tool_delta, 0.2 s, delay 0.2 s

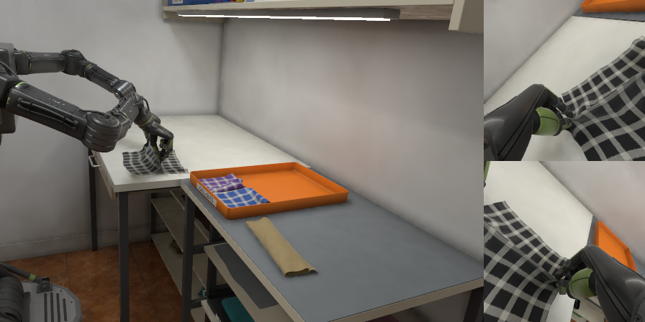R -257 458 1423, 2 100 -1, 89 -2 46, 0, tips 15 40 125, 24 50 126, 4 48 126, -10 43 56, -22 42 51. L -341 459 1641, -1 100 0, -94 -1 -33, 0, tips 14 -40 125, 23 -52 126, 2 -49 125, -10 -43 55, -22 -41 51. Base. Camera 1318, 2 30 95, 100 -7 0

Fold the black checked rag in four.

R498493456t502521491i497490496m501489494r500500500l501499500 L503512457t504475490i497511495m503510494r500500500l500500500 B500500500
